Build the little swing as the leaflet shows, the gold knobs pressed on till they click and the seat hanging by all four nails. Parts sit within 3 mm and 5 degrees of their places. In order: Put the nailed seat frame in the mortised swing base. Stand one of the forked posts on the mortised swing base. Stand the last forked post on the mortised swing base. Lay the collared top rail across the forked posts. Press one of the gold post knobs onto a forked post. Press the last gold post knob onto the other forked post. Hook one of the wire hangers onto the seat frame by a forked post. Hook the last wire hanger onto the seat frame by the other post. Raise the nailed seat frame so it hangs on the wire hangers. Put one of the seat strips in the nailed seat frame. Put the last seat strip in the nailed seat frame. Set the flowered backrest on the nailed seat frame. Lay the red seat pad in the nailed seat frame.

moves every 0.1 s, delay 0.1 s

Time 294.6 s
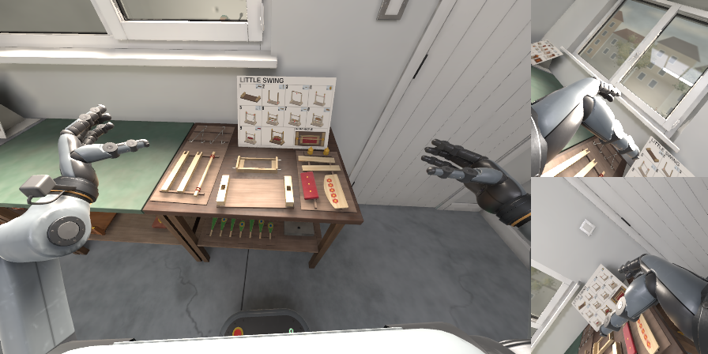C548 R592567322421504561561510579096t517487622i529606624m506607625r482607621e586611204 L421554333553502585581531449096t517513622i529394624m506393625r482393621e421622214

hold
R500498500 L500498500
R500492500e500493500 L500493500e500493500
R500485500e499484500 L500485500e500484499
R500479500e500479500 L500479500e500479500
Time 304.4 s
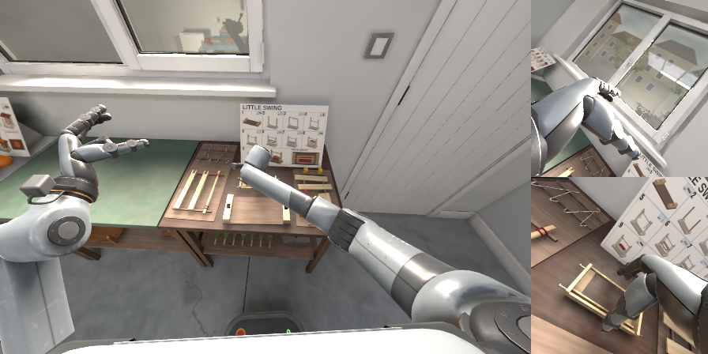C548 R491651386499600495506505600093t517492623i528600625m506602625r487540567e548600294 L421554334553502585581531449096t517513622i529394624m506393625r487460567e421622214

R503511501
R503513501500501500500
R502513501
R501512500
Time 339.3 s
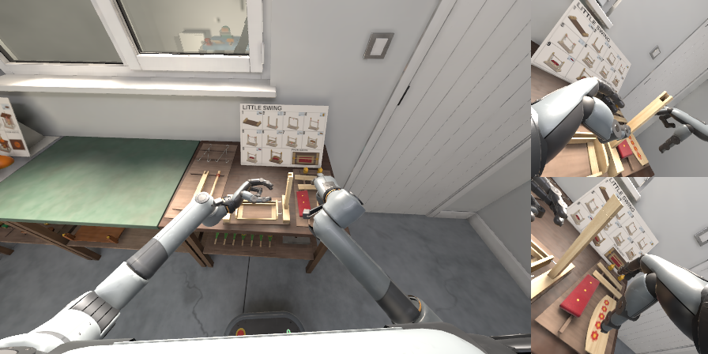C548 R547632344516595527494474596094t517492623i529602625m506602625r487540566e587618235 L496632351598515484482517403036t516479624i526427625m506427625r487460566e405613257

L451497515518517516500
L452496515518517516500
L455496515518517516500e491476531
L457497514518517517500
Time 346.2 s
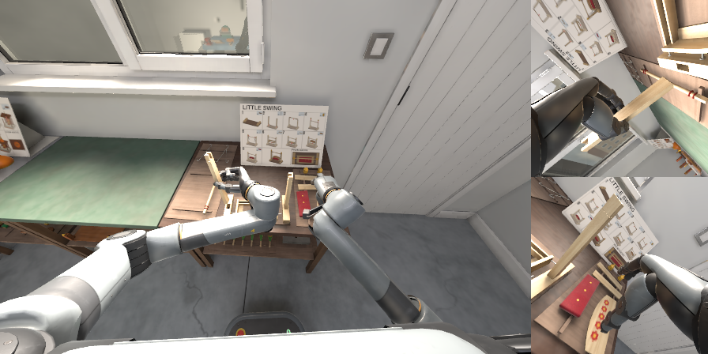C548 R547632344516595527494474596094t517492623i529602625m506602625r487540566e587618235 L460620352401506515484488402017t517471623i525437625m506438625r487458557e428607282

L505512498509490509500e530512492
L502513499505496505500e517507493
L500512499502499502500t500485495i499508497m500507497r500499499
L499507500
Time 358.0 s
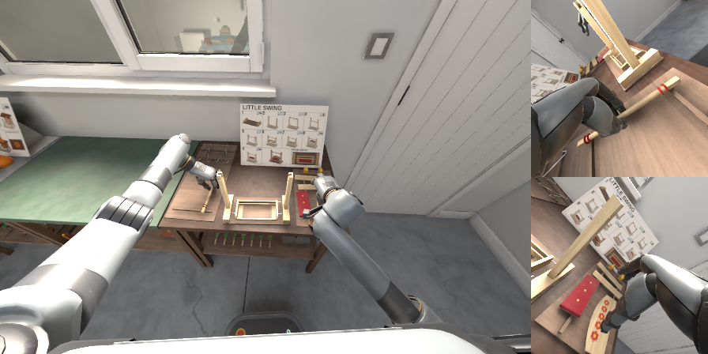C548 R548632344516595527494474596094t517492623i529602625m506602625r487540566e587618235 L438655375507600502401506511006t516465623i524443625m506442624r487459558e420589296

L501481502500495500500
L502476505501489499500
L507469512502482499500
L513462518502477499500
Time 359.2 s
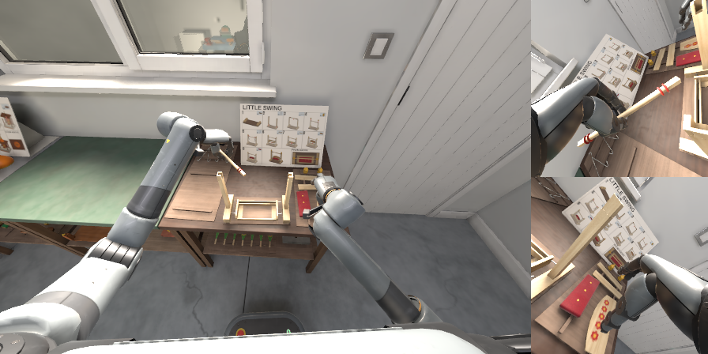C548 R548632344516595527494474596094t517492623i529602625m506602625r487540566e587618235 L464608377503598518433515427006t516465623i524443625m506442624r486458556e416607278

L537470465503472499500
L537474463503472499500
L536480462502472499500
L533488464502474499500
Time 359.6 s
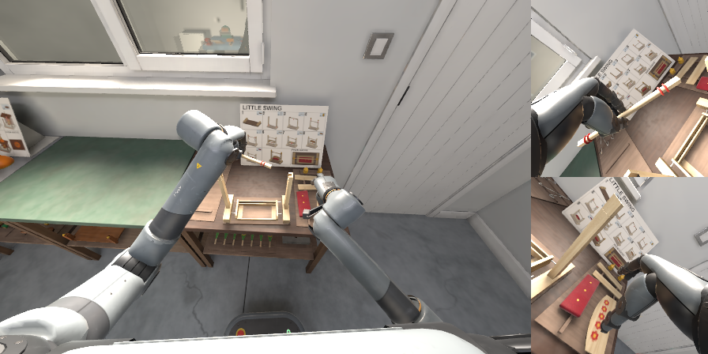C548 R548632344516595527494474596094t517492623i529602625m506602625r487540566e587618235 L480595361497597523470522407006t516465623i524443625m506442624r486458556e428612277

L525499472501481500500
L517508480500487500500e509502499
L508514490500493501500e499502497
L501515497e496503495
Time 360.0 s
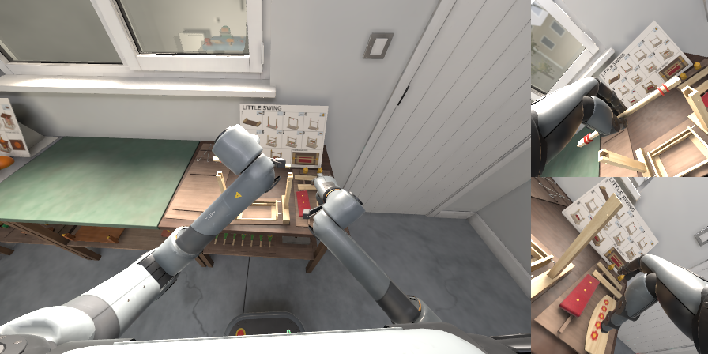C548 R547632344516595527494474596094t517492623i529602625m506602625r487540566e586618235 L489596350493597525495525403006t516465623i524443625m506442624r486458556e432613276

L500510500e497502496
L501504500e499501499
hold
hold
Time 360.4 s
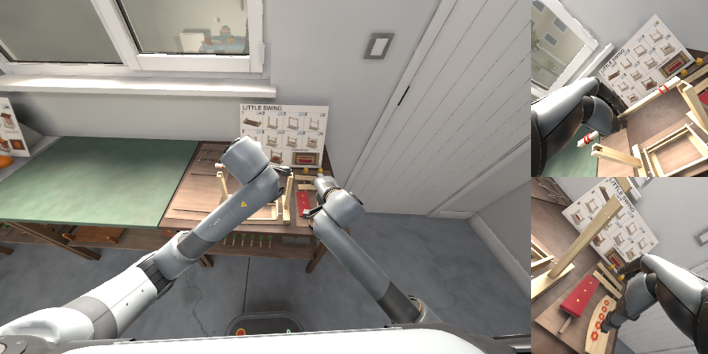C548 R547632344516595527494474596094t517492623i529602625m506602625r487540566e587618235 L489599350492597525496524403006t516465623i524443625m506442624r486458556e432614275

Lt503487496r500499500
hold
hold
L500501500499499500500
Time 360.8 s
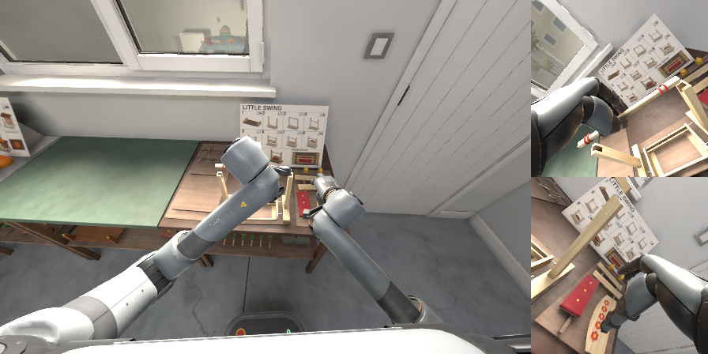C548 R548632344516595527494474596094t517492623i529602625m506602625r487540566e587618235 L489599350492597524495524403006t517465623i524443625m506442624r486457556e432614275

L500503501498498500500
hold
L500501500
L500502499500500501500
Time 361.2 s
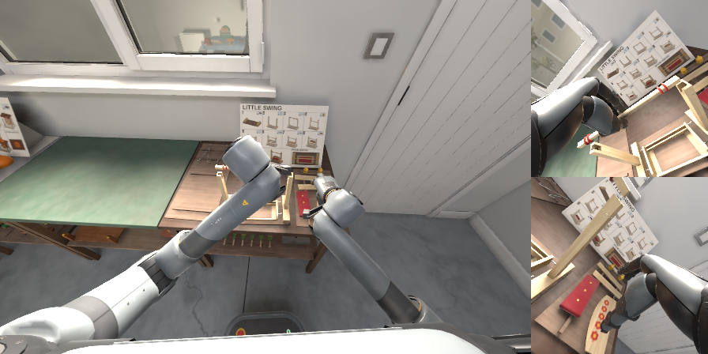C548 R547632344516595527494474596094t517492623i529602625m506602625r487540566e587618235 L489600350491597523497522403006t517465624i524443625m506442624r486457556e433614275

L500504499500500502500
L500504498500501502500
L500503496500502501500
L499502495500503500500
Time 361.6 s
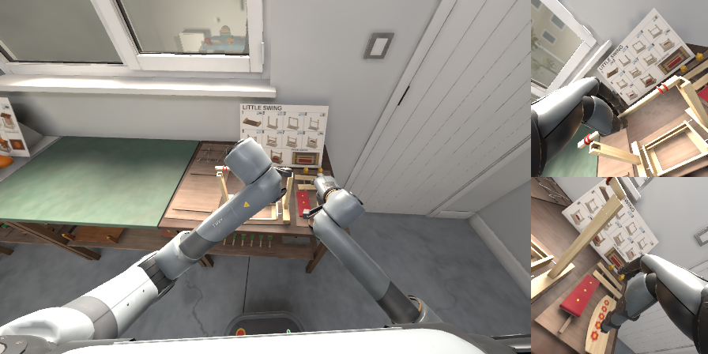C548 R547632344516595527494474596094t517492623i529602625m506602625r487540566e587618235 L489601349489597523496522403006t517465624i524443625m506442624r486457556e432614274

L499501495500503500500
L500501497500502500500
L501501499499501500500
L503503504496500499500
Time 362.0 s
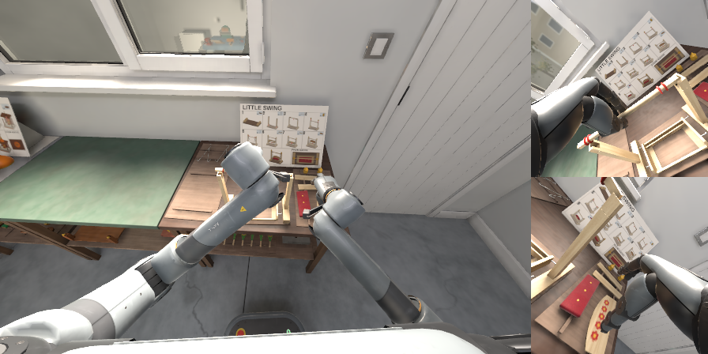C548 R548632344516595527494474596094t517492623i529602625m506602625r487540566e587618235 L489602348490597523492522403006t517465624i524443625m506442624r486457556e431615273

L504505508493498498500e505494510
L504505507495498497500e501495508
L502505503498499496500
L500505501500500496500
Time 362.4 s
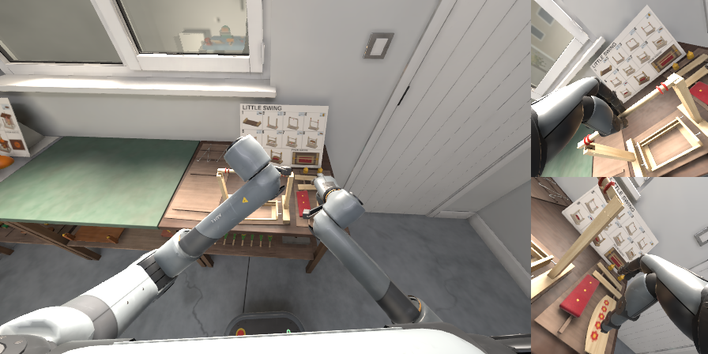C548 R547632344516595527494474596094t517492623i529602625m506602625r487540566e587618235 L491604350493598516495515401006t517465624i524443625m506442624r486457556e432613275

L499503499500500497500
L499502497500498498500
L500502496500496498500
L500501495500496499500e499500499
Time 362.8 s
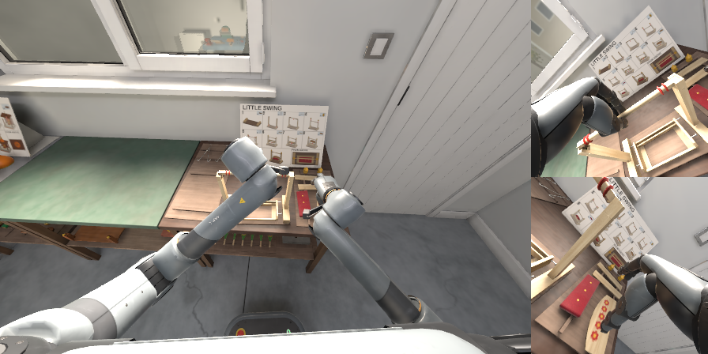C548 R548632344516595527494474596094t517492623i529602625m506602625r487540566e587618235 L491606349497599516497515401006t517465624i524443625m506442624r486457556e432615273

L500501495500496500500e496498502
L499500497500497500500e497499501
L498500499e498500500
L498501501499501500500
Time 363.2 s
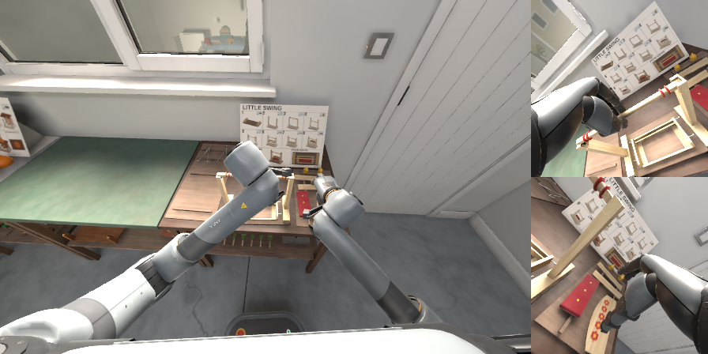C548 R548632344516595527494474596094t517492623i529602625m506602625r487540566e587618235 L491606348497599515502515401006t517465623i524443625m506442624r486457556e431614274

L499502503498502500500
hold
L500500501500501499500
hold
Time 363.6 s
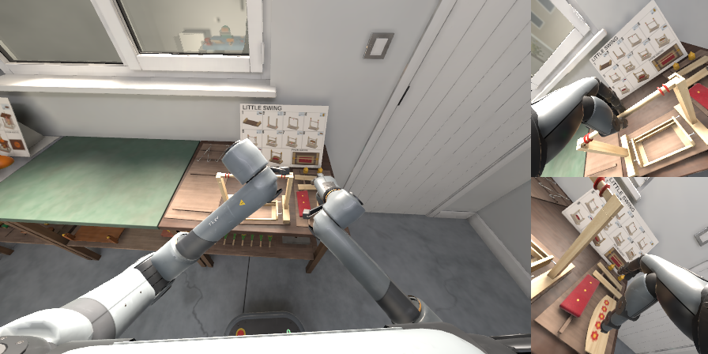C548 R548632344516595527494474596094t517492623i529602625m506602625r487540566e587618235 L490607349497599514500514401006t517465623i524443625m506442624r486457556e431614274

hold
L499502501497501498500
L498504502495503497500
L499505501
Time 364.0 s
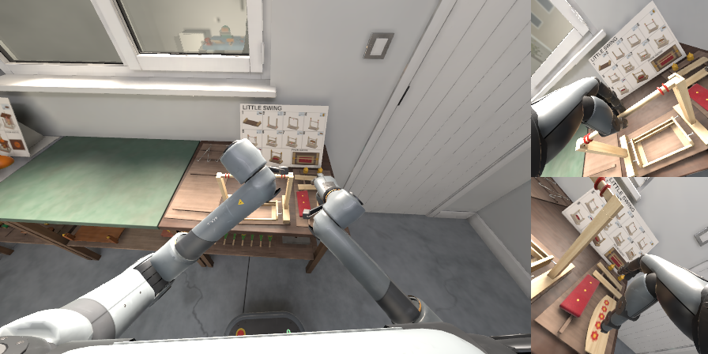C548 R547632344516595527494474596094t517492623i529602625m506602625r487540566e587618235 L490607349500599511499511401006t517465623i524443625m506442624r486457556e431614274

L499505501499501498500
L499504500
L500503500
hold
